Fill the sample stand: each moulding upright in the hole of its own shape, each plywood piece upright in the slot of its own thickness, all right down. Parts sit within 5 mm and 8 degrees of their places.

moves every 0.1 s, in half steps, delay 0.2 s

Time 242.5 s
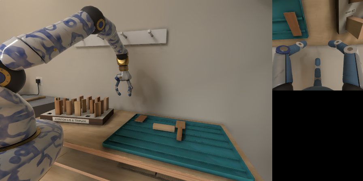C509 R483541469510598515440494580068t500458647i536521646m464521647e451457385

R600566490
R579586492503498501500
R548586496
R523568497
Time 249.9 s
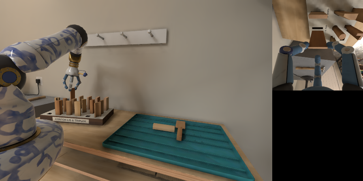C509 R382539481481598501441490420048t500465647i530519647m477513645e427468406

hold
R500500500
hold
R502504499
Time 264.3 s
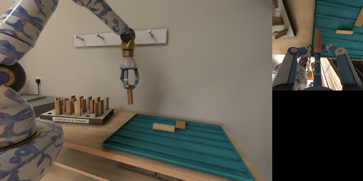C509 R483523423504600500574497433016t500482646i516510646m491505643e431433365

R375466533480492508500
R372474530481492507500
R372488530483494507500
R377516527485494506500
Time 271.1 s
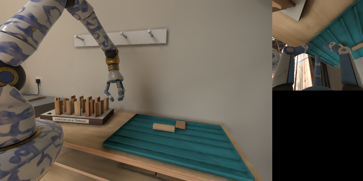C509 R474541424517597481598482499038t500473646i524514647m477514646e430438376

R615538476493454492500
R613538476493456492500
R614538478493458492500
R616538477491462493500
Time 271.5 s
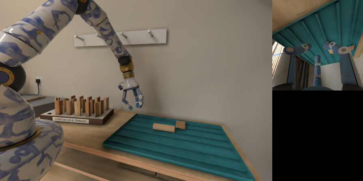C509 R499549419527595484592480534038t500473646i524514647m477514646e441443377

R614540478491466493500
R611538477493470494500
R610536478495474493500
R591530481496484495500
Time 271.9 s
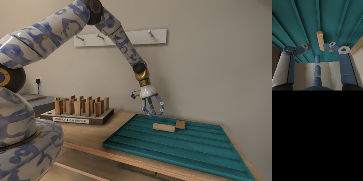C509 R524558414535593486578480559038t500473646i524514647m477514646e454452377

R566522487
R536512494501498497500
hold
hold
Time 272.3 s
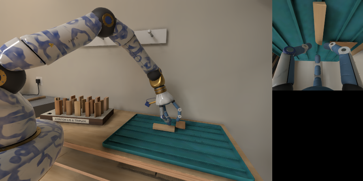C509 R544564410538592487570481569038t500473646i524514647m477514646e465463376

hold
R500512500
R499526503e509514501
R499536503
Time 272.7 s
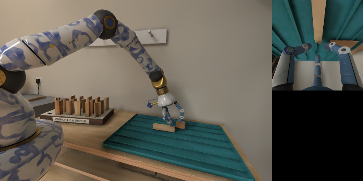C509 R544565410539591488569479569038t500473646i524514647m477514646e465464376

R500538500
R498534501
R498524501500502500500t500502500i498499500m502499500
R500514500t500505500i496497500m504498500
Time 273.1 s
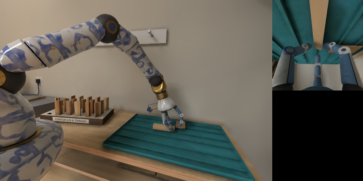C509 R544572410539591488569480569038t500473646i524514647m477514646e467468377

hold
Rt500505500i496497500m504498500
R500500500t500504500i495498500m504498500
Rt500501499i498499499m502499499
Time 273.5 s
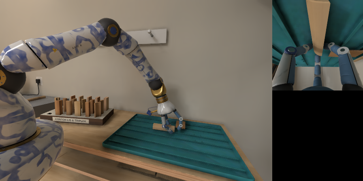C509 R544575410539591488570480569031t500477646i521512647m479512646e468469378

Rt500501499i497498498m502498499
Rt500503499i496497498m503498499
Ri497497499
R500496500
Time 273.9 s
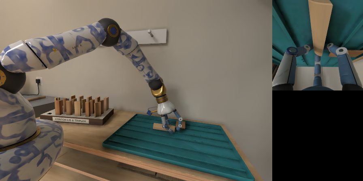C509 R544575410539591488570480569026t500478646i518511646m483510646e468469378

R500484500501500502500
R500466500502500506500
R497452499507500519500
R492444501511500532500
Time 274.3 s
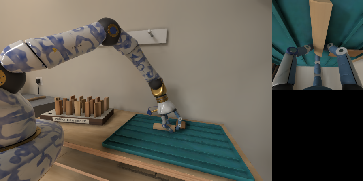C509 R544573410538592488570480569023t500479646i518511646m485509645e468468376

R484448504512500540500
R473456509514500546500
R464464512515500548500
R462464513514498546500
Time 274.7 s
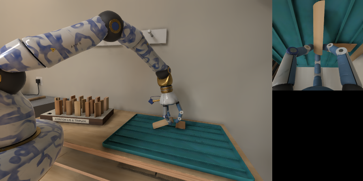C509 R542563411520598494573489568023t500479646i518511646m485509645e472467369

R464458512513498538500
R471452509509500529500i498496499
R483452505
R492460501500500506500
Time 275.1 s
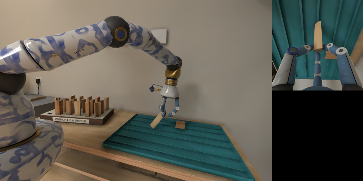C509 R533554414487599504573507568023t500479646i518511646m485509645e477473364

R496476500
hold
hold
hold
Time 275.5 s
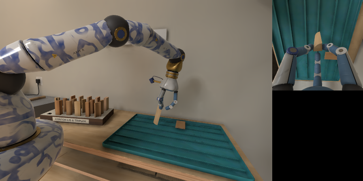C509 R531547414482598505573509568023t500479646i518511647m485509645e477472364

hold
R496480501t500504499i496495498m501499500
R490458506502498499500t500505498i494494497m503498498
R467436520504486499500
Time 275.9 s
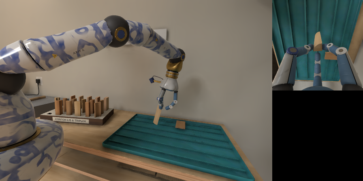C509 R531547414482598505573510568023t500479646i518511647m485509645e477472364

R442424532506470498500t500506498i494493497m503498499
R415430545505458496500
R398446552507450495500e453436495
R386462554507442497500e454444493
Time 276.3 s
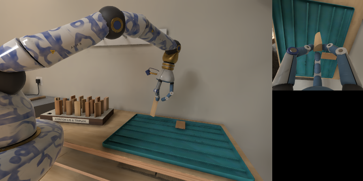C509 R522533419483598506562506578020t500480646i517510647m488507644e469460364

R383472551509438496500
R384480549509434496500
R384484544509432496500
R387486541509430496500
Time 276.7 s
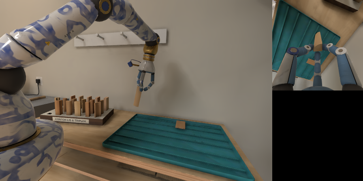C509 R501526429485599505530500595019t500480646i517511647m489506644e461451363

R391486535509430494500
R394486532509430494500
R395486529507430497500e477486501
R396488526507432497500e480490504
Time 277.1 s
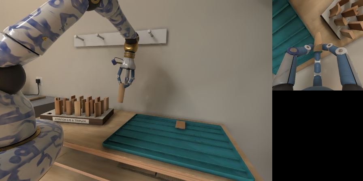C509 R475523439488599503472493596019t500480646i517511647m489506644e451442363

R399488523507432495500e479490506
R397486522507430495500
R398486519506430498500
R396488516506430498500
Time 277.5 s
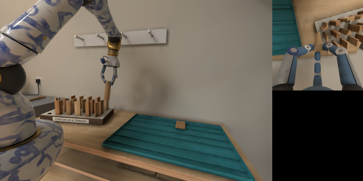C509 R455520444490599503433491574019t500480646i517511647m489506644e447440364

R396488514505430496500
R390486511505430496500
R390488510504432499500
R386488507504432499500
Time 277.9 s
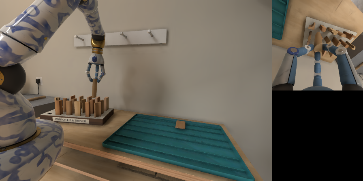C509 R430517448492600502403492524019t500480646i517511647m489506644e441439368

R381486504506430498500e480506532
R373486501504432499500e478510537
R372490497503434497500e471512542
R371502496503440497500
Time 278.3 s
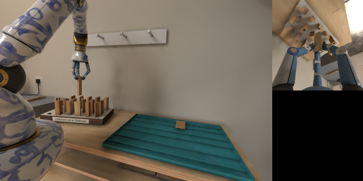C509 R408515449494600501402494479019t500480646i517511647m489506644e438439372

R374516492502444499500
R384542490502452499500
R399568489502460499500i495492497
R425592489500476500500
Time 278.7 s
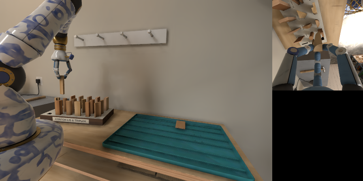C509 R381516448496600500422497438019t500480646i517511647m489506644e430442382

R452604493
R477592496501500502500
R491566499
R500534500
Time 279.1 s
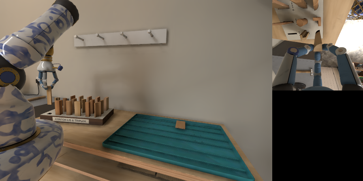C509 R364534446497600499436497423019t500480647i518510647m489506644e423449393

hold
hold
hold
hold
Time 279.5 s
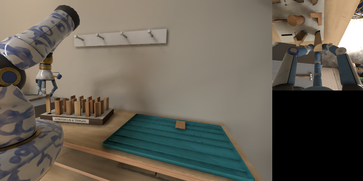C509 R363543446496600499435497424019t500480647i518510647m489506644e423452396

R500504500502502499500
R500508500502504499500
R500508500
R500508500
R500508500
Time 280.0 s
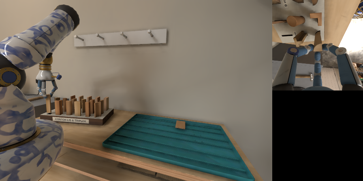C509 R363544446497600501434498425019t500480647i518510647m489506644e422452396

R500508500e503508507
R502506499
R502506499
R500508500
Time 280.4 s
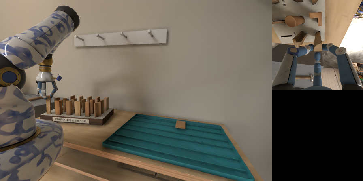C509 R363545446497600500434498425019t500480647i518510647m489506644e422453397

R500510500499500498500
R500510500
R499510498
R499510498
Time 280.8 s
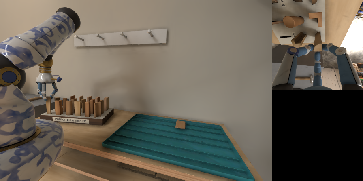C509 R363547446497600500434498425019t500480647i518510647m489506644e422454398

R500510500
R500510500
R500512500
R500512500
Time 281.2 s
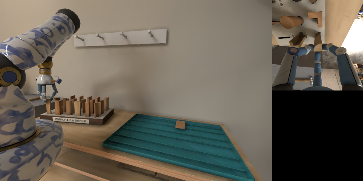C509 R363549446497600500434498425019t500480647i518510647m489506644e422455399

R500510500
hold
R500498500
hold
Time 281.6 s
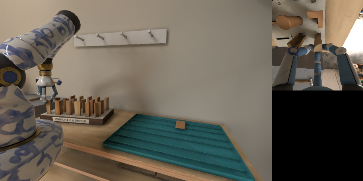C509 R363552446497600500434498425019t500480646i518510647m489506644e422455399

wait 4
Rt500504499i497496499
Rt500501500i499499500
Rt500499500i501500500m499500500
Rt500498500i501500500m498501500
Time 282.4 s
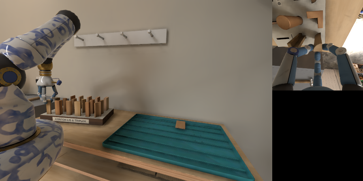C509 R363551446497600500434498425020t500480647i518510647m489506644e422455399

Rt500498499i502501499m497502500
Rt500497499i502501499m497502500
Rt500497500i503501500
Rt500498500i502501500m496502501
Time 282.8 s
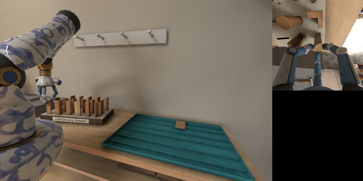C509 R363551446497600500434498425024t500478647i519511647m487507644e422455399

R502490499i501500500m495503501
R502468499m495503502
R514448499500504500500t500496500i503502500m492505502
R549442498502512499500t500490500i508505500m489507501
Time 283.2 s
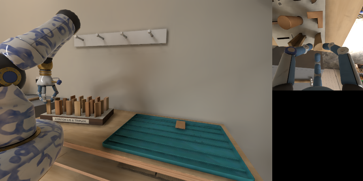C509 R363549446497600500434498425030t500475646i521512647m482510645e422454398

R585452498504516499500t500485500i513508500m485509501
R611474497504520499500t500486500i513508500m486508500
R623494496504524499500
R627502494504526499500m495503500
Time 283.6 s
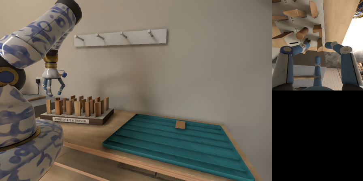C509 R379539446498600503426501433058t500462646i532519647m468518647e430446387

R625502495504528499500i502501500e548484447
R624502493506530498500e542486449
R626502493506532498500
R626500491506532498500
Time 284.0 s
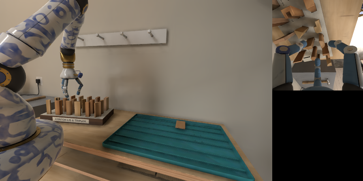C509 R402540445499600506415503447068t500458646i536521647m464521646e438443378

R626502491506534500500
R626502491508534499500
R625502489508536499500
R625502489509536501500
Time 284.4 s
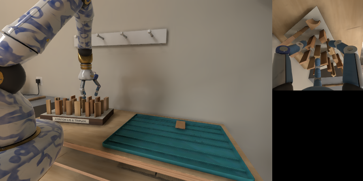C509 R433540443502599512404505472068t500458646i536521647m464521646e446440365

R625500489509536501500
R624500487509538501500
R623502485509538501500e533514470
R623502485510538503500
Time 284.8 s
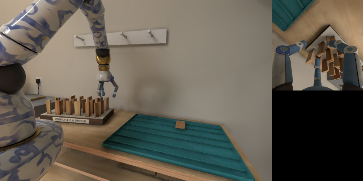C509 R459540440504598517400504499068t500458646i536521647m464521646e452441358

R625502484510536503500
R624500483512536504500
R624500481512536504500
R624502481510534504500
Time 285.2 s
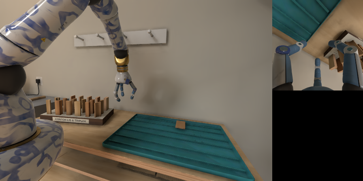C509 R483541438507597522403501523068t500458646i536521647m464521646e458444354

R624502481510532504500
R624502481510532504500
R623502479510532504500
R623502479508530503500
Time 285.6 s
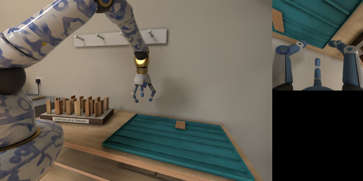C509 R509541433508596528412494546068t500458646i536521647m464521646e466451350

R623502479508528503500
R622502477509524505500
R620508478509522505500
R616522477508522503500
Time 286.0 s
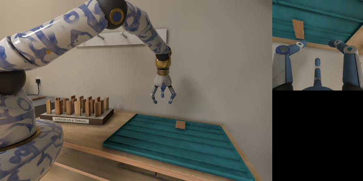C509 R539541428510594532425486565068t500458646i536521647m464521646e477465351

R592548483507518501500
R550582491504512500500
R516598498502506499500
R501582502e512536491
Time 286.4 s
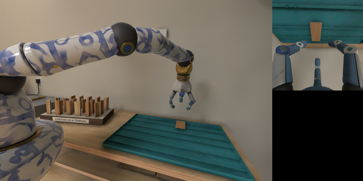C509 R558552424512593535435481573068t500458646i536521647m464521646e484483356

R498554501
R498524501
R498506501
hold
